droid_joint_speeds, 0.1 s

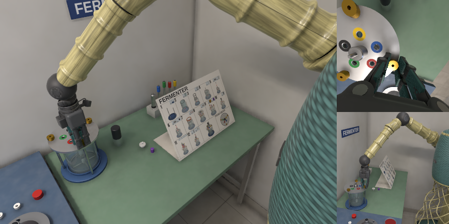R joints 120 -13 20 77 -15 -44 134, 829 90 210, -1 0 -100, -98 20 1, 22. Torso joints 750. Base. Camera 208 408 784, 46 -66 -59, -83 -56 -2

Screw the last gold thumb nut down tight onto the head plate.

[0.07, -0.19, -0.26, 0.03, 0.51, 0.08, 1.17, 1.00, -0.003, 0.000, 0.000, 0.00]
